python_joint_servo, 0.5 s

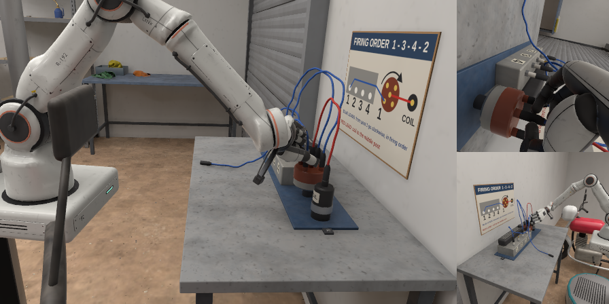R joints 1 33 101 69 70 139, 741 212 132, 78 40 -47, -45 89 1, 7, tips 23 46 154, 25 87 156, 9 63 91, -14 60 81, -32 59 73. Torso joints 521. Base. Camera 583 -747 474, -7 94 -33, 99 9 4
arm.servo_j([0.011, 0.581, 1.764, 1.207, 1.219, 2.432])
arm.gripper.move(0.007)
arm.move_thumb(0.023, 0.046, 0.154)
arm.move_index(0.025, 0.087, 0.156)
arm.move_middle(0.009, 0.063, 0.091)
arm.move_ring(-0.014, 0.060, 0.081)
arm.move_little(-0.032, 0.059, 0.073)
torso.move(0.521)
base.move(0.000, 0.000, 0.000)

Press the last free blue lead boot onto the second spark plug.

arm.servo_j([0.023, 0.543, 1.808, 1.196, 1.233, 2.414])
arm.gripper.move(0.013)
arm.move_thumb(0.025, 0.042, 0.154)
arm.move_index(0.025, 0.091, 0.156)
arm.move_middle(0.009, 0.062, 0.104)
arm.move_ring(-0.014, 0.056, 0.091)
arm.move_little(-0.030, 0.056, 0.082)
